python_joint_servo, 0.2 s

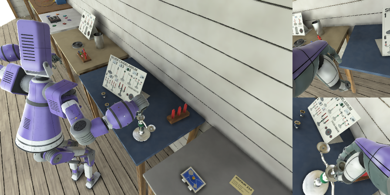R joints 104 127 -73 96 126 -74 -53, 224 -572 234, 0 0 -100, 93 36 0, 24, tips 16 26 124, 24 65 125, 6 65 125, -10 43 56. L joints 66 108 -29 139 92 -50 57, 381 264 252, 4 -34 -94, -100 -9 -1, 37, tips 15 -11 124, 15 -82 125, 6 -44 74, -10 -40 66. Torso joints 444. Base. Camera -386 -907 1035, 65 31 -70, 43 -90 -1
right.servo_j([1.815, 2.221, -1.280, 1.681, 2.205, -1.294, -0.926])
right.gripper.move(0.024)
right.move_thumb(0.016, 0.026, 0.124)
right.move_index(0.024, 0.065, 0.125)
right.move_middle(0.006, 0.065, 0.125)
right.move_ring(-0.010, 0.043, 0.056)
left.servo_j([1.151, 1.878, -0.509, 2.431, 1.599, -0.871, 0.995])
left.gripper.move(0.037)
left.move_thumb(0.015, -0.011, 0.124)
left.move_index(0.015, -0.082, 0.125)
left.move_middle(0.006, -0.044, 0.074)
left.move_ring(-0.010, -0.040, 0.066)
torso.move(0.444)
base.move(0.000, 0.000, 0.000)

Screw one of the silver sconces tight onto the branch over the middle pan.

right.servo_j([1.818, 2.225, -1.290, 1.688, 2.204, -1.285, -0.928])
right.gripper.move(0.009)
right.move_thumb(0.016, 0.037, 0.121)
right.move_index(0.023, 0.060, 0.124)
right.move_middle(0.006, 0.060, 0.123)
left.move_ring(-0.010, -0.041, 0.065)
